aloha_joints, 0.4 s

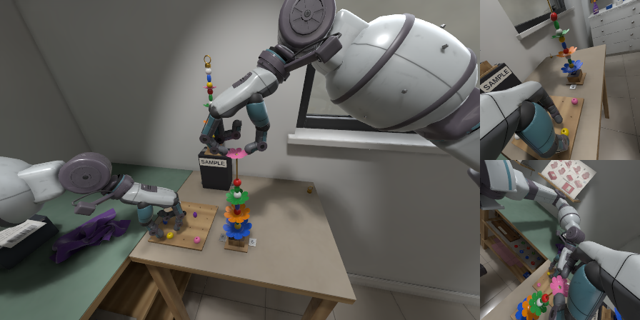R joints 126 28 -62 108 114 -82 -21, 570 77 1105, 0 0 -100, -26 97 0, 20, tips 24 30 134, 26 85 136, 9 55 84. L joints 101 86 -70 130 99 -52 -8, 538 284 847, -10 -9 -99, -64 77 0, 14, tips 21 -34 153, 23 -82 155, 9 -54 93. Torso joints 293. Base. Head 10 30. Camera 263 15 1268, 85 15 -50, 17 -99 0
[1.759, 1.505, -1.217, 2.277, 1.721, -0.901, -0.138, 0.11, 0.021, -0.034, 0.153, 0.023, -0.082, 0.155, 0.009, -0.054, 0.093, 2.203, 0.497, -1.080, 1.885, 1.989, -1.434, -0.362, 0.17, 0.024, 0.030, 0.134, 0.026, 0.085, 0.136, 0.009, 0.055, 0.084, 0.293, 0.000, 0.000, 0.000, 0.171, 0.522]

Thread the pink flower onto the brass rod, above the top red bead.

[1.760, 1.505, -1.217, 2.277, 1.721, -0.901, -0.138, 0.11, 0.021, -0.034, 0.153, 0.023, -0.081, 0.155, 0.009, -0.054, 0.093, 2.154, 0.513, -1.102, 1.922, 1.946, -1.403, -0.373, 0.04, 0.024, 0.033, 0.132, 0.025, 0.081, 0.135, 0.009, 0.055, 0.083, 0.293, 0.000, 0.000, 0.000, 0.171, 0.522]
